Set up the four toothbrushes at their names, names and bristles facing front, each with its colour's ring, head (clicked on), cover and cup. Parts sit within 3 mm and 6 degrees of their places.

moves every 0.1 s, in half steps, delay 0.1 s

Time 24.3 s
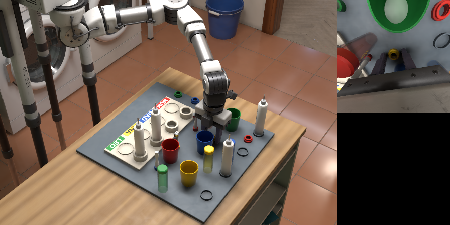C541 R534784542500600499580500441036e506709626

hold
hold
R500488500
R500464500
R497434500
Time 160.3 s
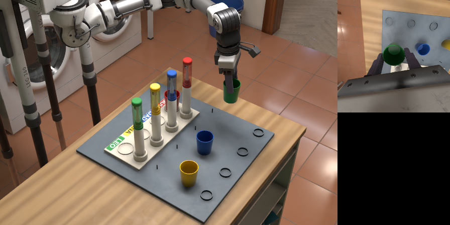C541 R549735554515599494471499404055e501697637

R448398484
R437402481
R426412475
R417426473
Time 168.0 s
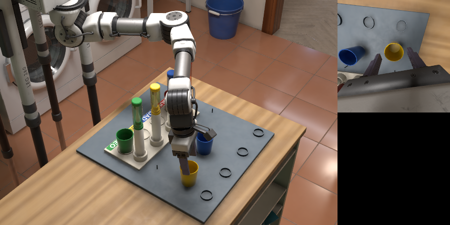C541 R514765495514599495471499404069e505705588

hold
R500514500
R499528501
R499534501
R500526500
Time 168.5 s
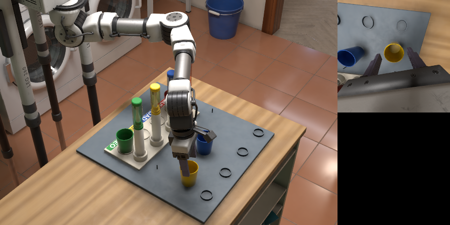C541 R514767495514599495471499404069e506707589

R500514500
hold
hold
hold
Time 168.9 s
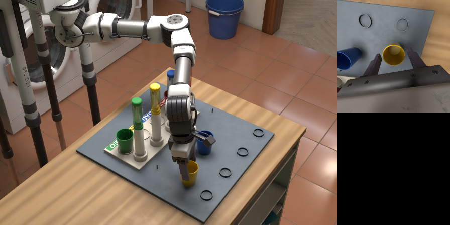C541 R514771495514599495471499404069e506708589

R500500500500500500483
hold
hold
hold
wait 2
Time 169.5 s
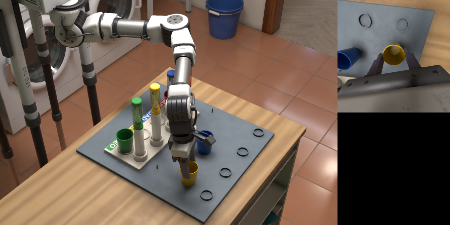C541 R514771495514599495471499404054e506708589

R500486500
R500464500
R499434501
R497408505
R494392511e494452508
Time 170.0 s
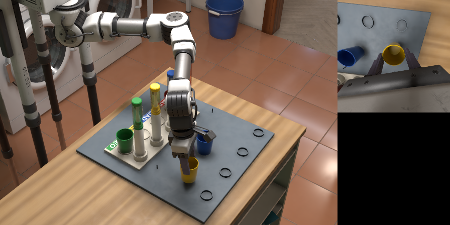C541 R514764495514599495471499404054e505705589

R488386516e492448512
R483388523e492450515
R477390531
R471394537
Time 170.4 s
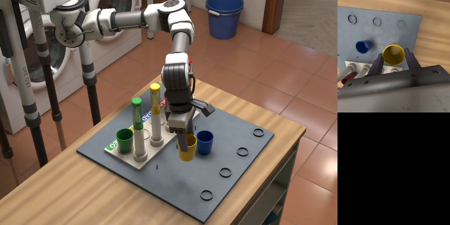C541 R512742498514599495471499404054e504695592

R466400543
R460406552
R456412558
R451418565
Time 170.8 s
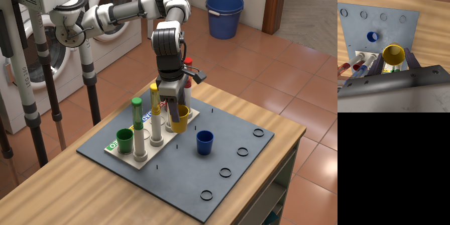C541 R505722507514599494471499404054e502685598

R447424569
R445430573
R444434575
R441442577
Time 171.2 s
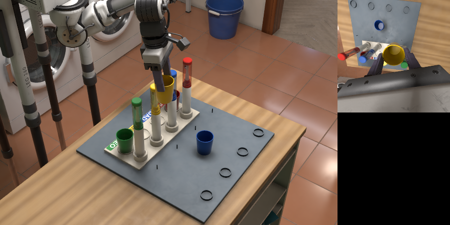C541 R495706521515599494471499404054e499677609

R438450580
R441476577
R449512569
R462554553
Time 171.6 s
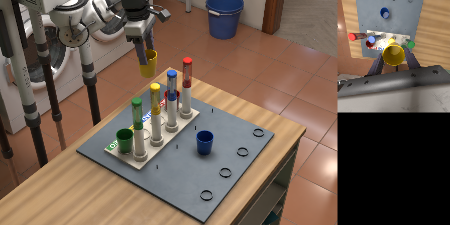C541 R483696536515599494471499404054e496672621

R476590533
R486610518
R494616505
R499616501
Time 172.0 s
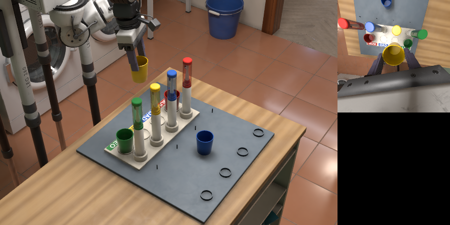C541 R477712544515599495471499404054e498680629

R500616500
R500616500
R499616501
R499614501
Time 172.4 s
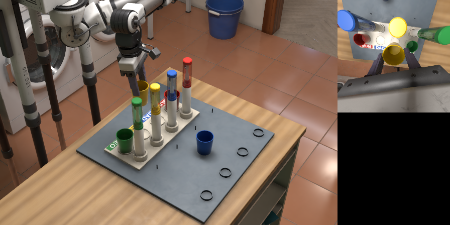C541 R477735544514599495471499404054e501690631

R500610500
R500598500
R499578499
R500550500
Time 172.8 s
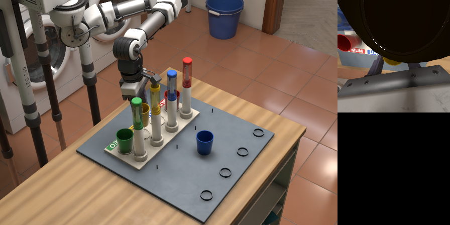C541 R477755544514599495471499404054e504700631

R499522501
hold
hold
hold
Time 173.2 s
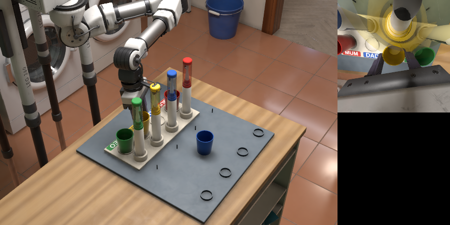C541 R477764544514599495471499404054e504703631

R501510499
R501520499
R501522499
R500518500
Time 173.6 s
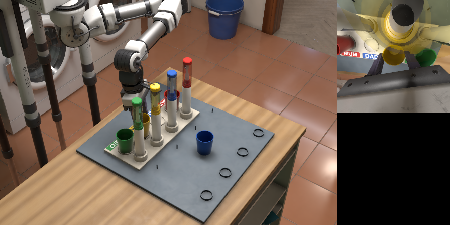C541 R477766544514599495471499404054e504704630

hold
hold
hold
R500502500500500500515
hold
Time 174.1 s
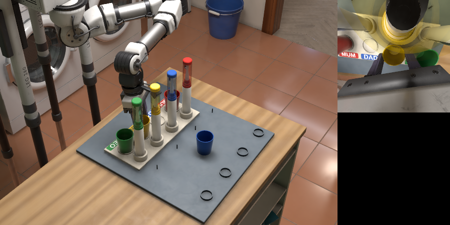C541 R477768544514599495471499404054e504705630

hold
hold
R500488500
R500466500
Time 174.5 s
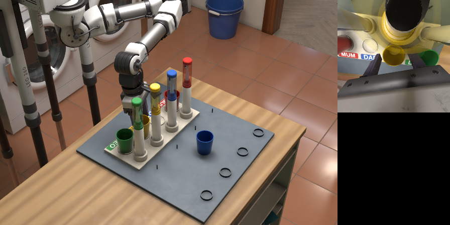C541 R477768544514599495471499404069e504705630

R503438500
R503412500500504500500
R504396499500508500500
R507390496500512500500
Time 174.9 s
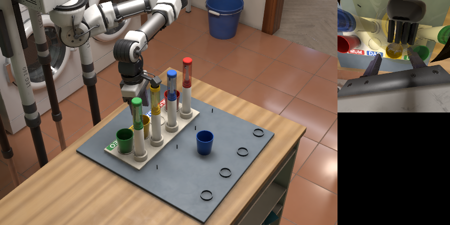C541 R477754544514599494469499405069e503700631

R512390495500516500500
R514390495500520500500
R520392493500522500500
R529394490501522499500
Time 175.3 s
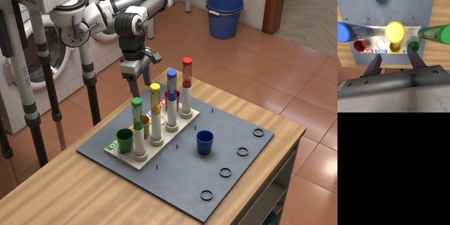C541 R479735544514599493460499408069e501691632

R542402484501520499500
R558416480500520500500
R573444477500520500500e495480488
R588480472500520500500e495482494
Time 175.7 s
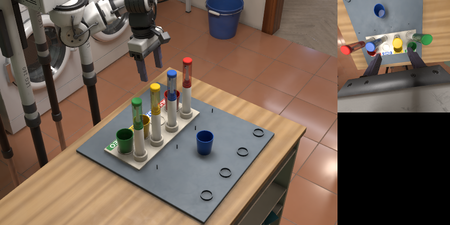C541 R488714540512599491446499416069e500686629

R594516470501520499500e503502489
R595542468500522500500e515530484
R594556470500522500500
R592560471499522499500
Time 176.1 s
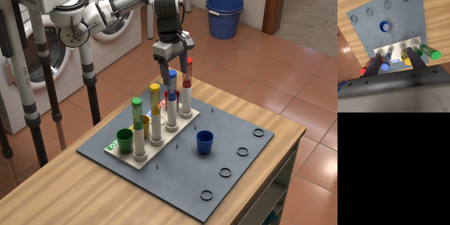C541 R507717534511599490434499425069e501686627

R586566474499522499500
R579574475499522499500
R564588478499520499500
R543600485499520499500
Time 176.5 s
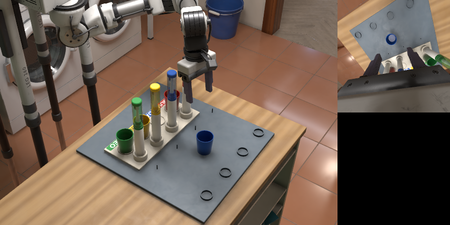C541 R524730529509599487423499436069e504696623

R525608491500516500500
R510608496501512499500
R501596499500508497500
R497576500499504499500
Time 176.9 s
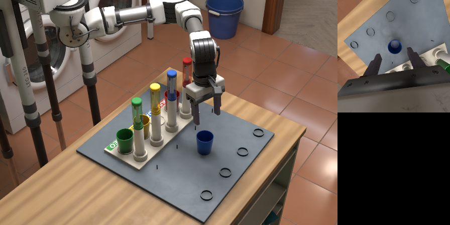C541 R528751527508599487417499444069e506707623

R497548500
R500522500
hold
hold
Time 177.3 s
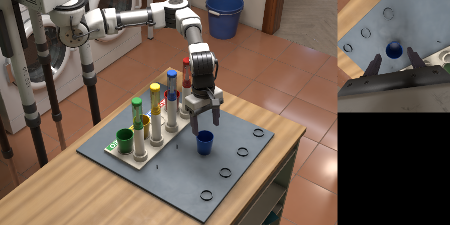C541 R528760527508599486417499445069e506712624

hold
Re500492500
Re497466503
Re494442503
Re491434502
Re490434498
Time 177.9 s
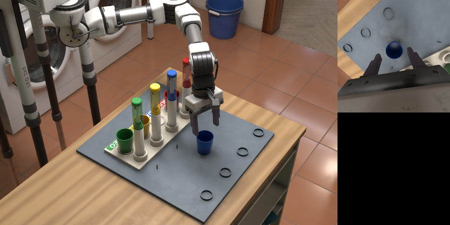C541 R528760527508599486417499445069e506707624

R501500501e492452497
Re496478498
hold
hold
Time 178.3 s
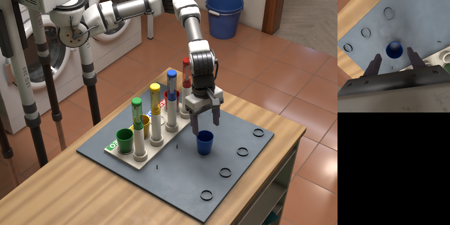C541 R528760527509599486417500445069e504697624

hold
R499524499
R499548499
R499560499
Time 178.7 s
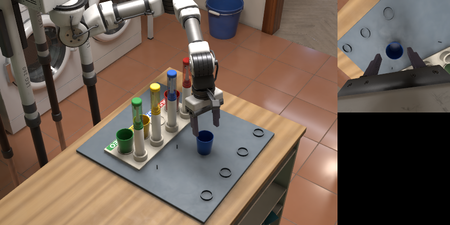C541 R528761527508599486417499445069e505698624

R500548500
R499530501
hold
hold
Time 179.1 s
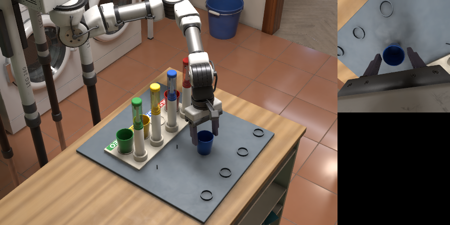C541 R528771527508599486417499445069e505702624

hold
R500500500500500500483
hold
hold
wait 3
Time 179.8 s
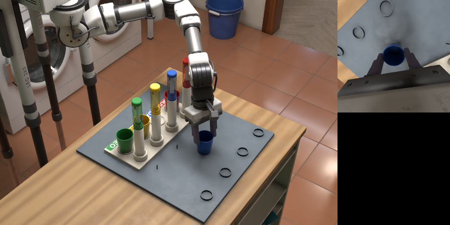C541 R528771527508599486417499445055e505703624

R500488500
R500466500
R500436500
R499410501
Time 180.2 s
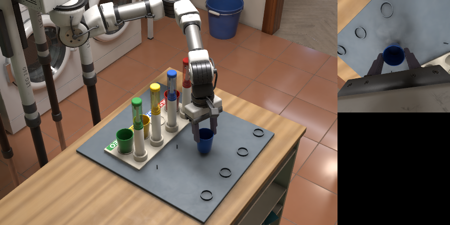C541 R528767527508599486417499445055e505701624

R497396503
R494390505
R485390511
R474394518e485464516
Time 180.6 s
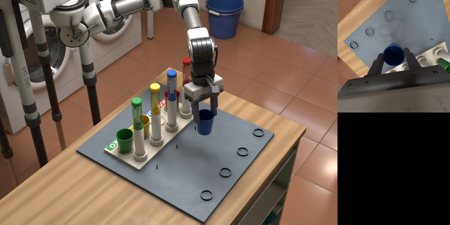C541 R527746528508599486417499445055e503692625

R466396525e488478519
R465398526
R462398526e489478515
R462400526e491482511
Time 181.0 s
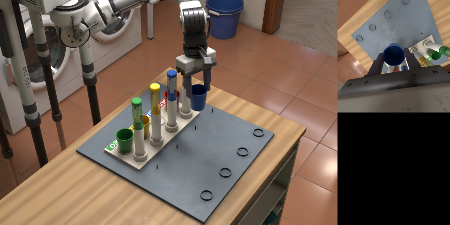C541 R520725533509599486417500445055e500685628

R462404526e490480509
R465412526
R468432524
R475464520
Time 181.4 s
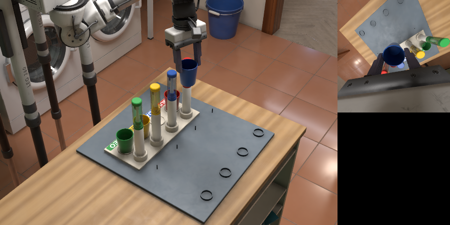C541 R513706538509599486416500445055e497681631

R484488512
hold
hold
hold
B496502500
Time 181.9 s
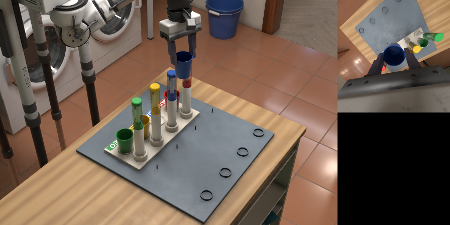C541 R510703541508599486416500445055e496678633

B487508500
B478514500
B476515500
R498498504 B484509500
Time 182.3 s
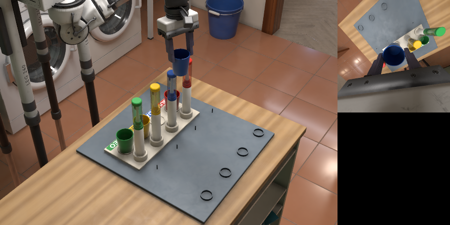C541 R507703547508599486416499445055e494678637

hold
hold
hold
hold
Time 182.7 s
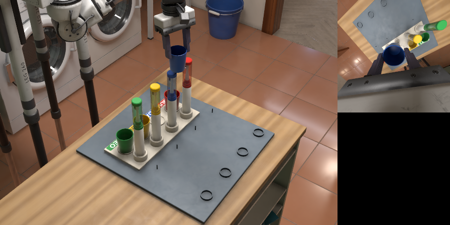C541 R506704549508599486416499445055e492678642

hold
hold
R496478501
R488454508
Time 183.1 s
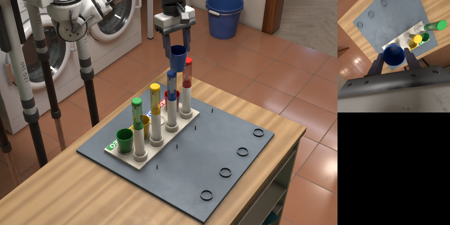C541 R506703549508599486416499445055e492678641

R471450521
R453470531
R438508542
R434542546
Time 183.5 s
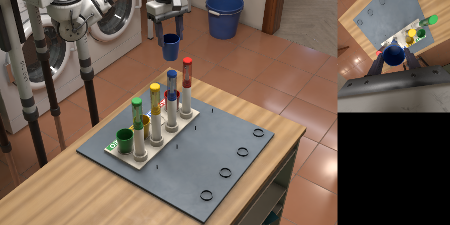C541 R499696554509599486416500445055e490675643

R447580537e494534554
R466602522e501542543
R484614509
R493616504
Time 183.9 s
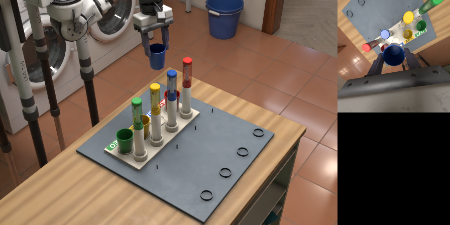C541 R490709560509599486417500445055e488681654

R499616501
R500616500
R500616500
R500616500
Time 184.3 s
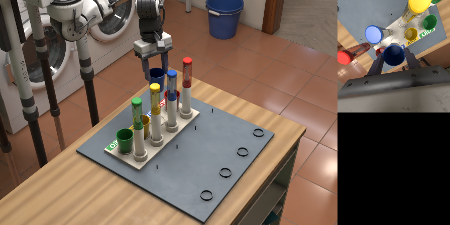C541 R490735560508599486417500445055e491692657

R499612501
R499606501
R499588501
R500566500
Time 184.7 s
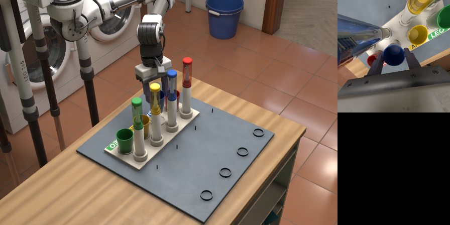C541 R489758561508599487417500445055e493703659

R500536500
hold
hold
hold
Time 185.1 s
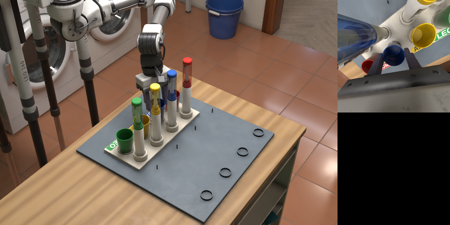C541 R489764560508599486417500445055e493707659

R500508500
R500518500
R500520500
R501516501
hold
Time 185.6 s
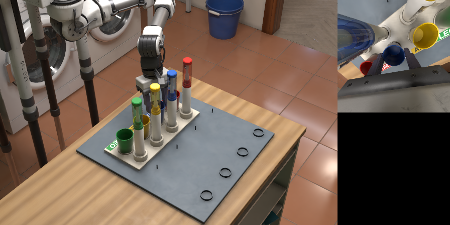C541 R489767560508599486417499445055e493708659

R500504500
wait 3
R500502500500500500516
hold
hold
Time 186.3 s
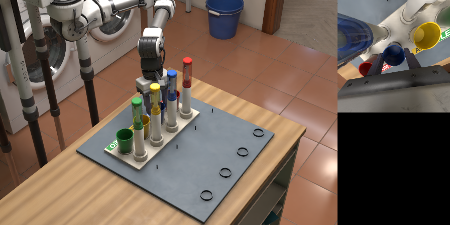C541 R489768561508599486417500445055e493709659

hold
R500500500
hold
R500486500
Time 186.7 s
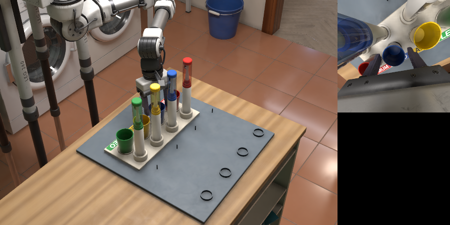C541 R489768561508599486417499445071e493709659

R500466500
R500438500
R499416501
R494400505
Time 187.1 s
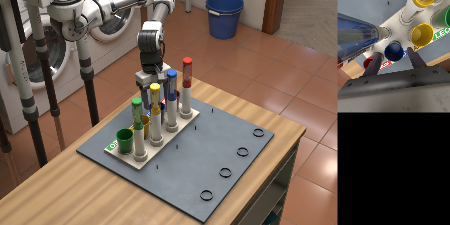C541 R489760561508599486417500445071e493706659

R485394511
R478394517
R474394518
R472398520
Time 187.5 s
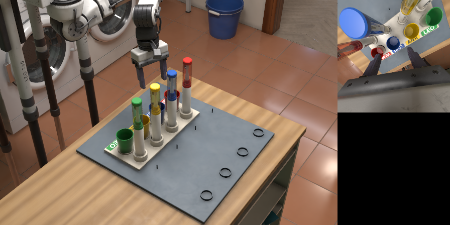C541 R487741563509599486417500445071e490696660

R472400520
R475412520
R479430516e483464505
R487456509
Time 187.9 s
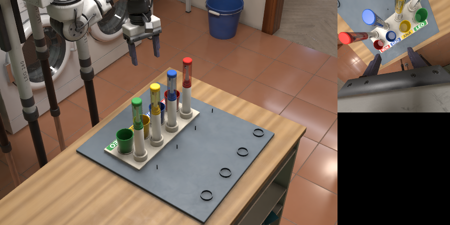C541 R481719567509599486416500445071e487687661

hold
R500496500
hold
hold
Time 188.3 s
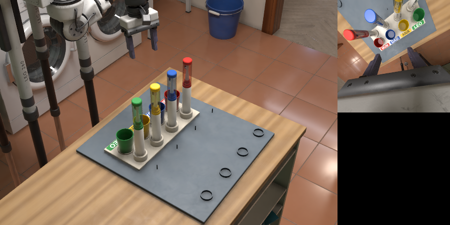C541 R480716568508599486416500445071e485684662

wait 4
R500502500
hold
hold
hold
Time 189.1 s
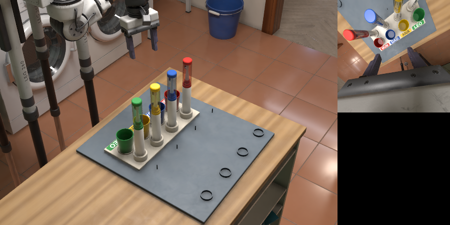C541 R480716568508599486416500445071e485684662

hold
hold
hold
hold
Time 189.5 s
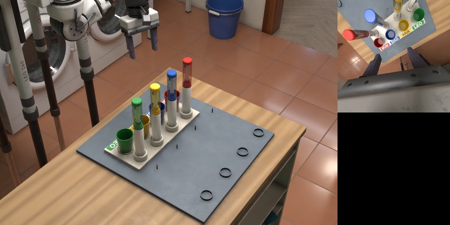C541 R480716568508599486416500445071e485684662

hold
hold
hold
hold
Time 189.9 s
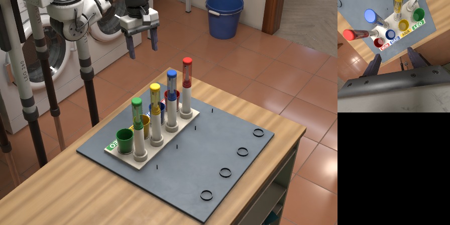C541 R480716568508599486416500445071e485684662

done
